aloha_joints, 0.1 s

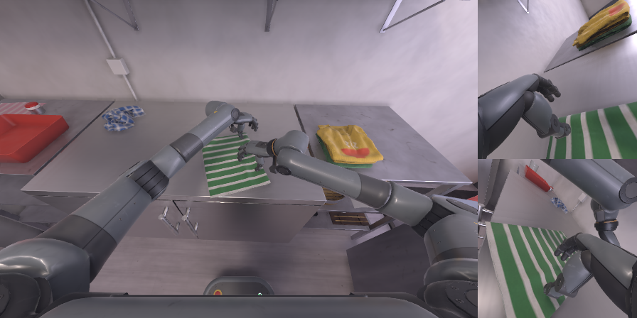R joints 37 55 -53 118 52 -43 14, 548 -42 54, 12 16 -98, 59 78 20, 62, tips 17 7 123, 27 86 125, 6 87 124, -16 86 121. L joints 59 16 -41 58 63 -47 -19, 740 -44 57, 14 -18 -97, -58 78 -23, 60, tips 17 -9 124, 27 -86 125, 6 -86 125, -16 -86 121. Torso joints 671. Base. Head 0 49. Camera 129 0 554, 66 0 -75, 0 -100 0
[1.021, 0.276, -0.707, 1.020, 1.098, -0.828, -0.336, 0.63, 0.017, -0.009, 0.124, 0.027, -0.086, 0.125, 0.006, -0.086, 0.125, -0.016, -0.086, 0.121, 0.647, 0.967, -0.920, 2.068, 0.907, -0.748, 0.242, 0.65, 0.017, 0.007, 0.123, 0.027, 0.086, 0.125, 0.006, 0.087, 0.124, -0.016, 0.086, 0.121, 0.671, 0.000, 0.000, 0.000, 0.000, 0.849]

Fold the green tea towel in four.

[0.947, 0.349, -0.708, 1.183, 0.968, -0.862, -0.144, 0.64, 0.017, -0.009, 0.124, 0.027, -0.085, 0.125, 0.006, -0.086, 0.125, -0.016, -0.086, 0.121, 0.635, 0.966, -0.911, 2.089, 0.852, -0.799, 0.322, 0.63, 0.017, 0.008, 0.123, 0.027, 0.086, 0.125, 0.006, 0.085, 0.124, -0.016, 0.085, 0.121, 0.671, 0.000, 0.000, 0.000, -0.002, 0.849]
